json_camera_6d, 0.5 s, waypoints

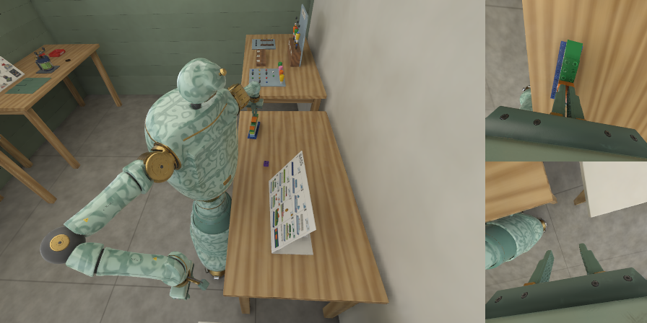R -196 455 824, 3 67 74, -9 74 -67, 50. L 82 -322 1567, 4 65 76, 98 12 -16, 5. Base. Camera 1087, -3 -67 -74
{"right": {"position": [-0.196, 0.455, 0.824], "rotation": [0.996, 0.043, -0.083, -0.087, 0.741, -0.665], "gripper": 0.050}, "left": {"position": [0.082, -0.322, 1.567], "rotation": [0.201, -0.748, 0.632, 0.979, 0.124, -0.164], "gripper": 0.005}, "base": [0.000, 0.000, 0.000]}

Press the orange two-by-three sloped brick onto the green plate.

{"right": {"position": [-0.195, 0.452, 0.824], "rotation": [0.996, 0.043, -0.083, -0.087, 0.740, -0.667], "gripper": 0.050}, "left": {"position": [0.082, -0.323, 1.566], "rotation": [0.200, -0.745, 0.636, 0.979, 0.123, -0.165], "gripper": 0.008}, "base": [0.000, 0.000, 0.000]}
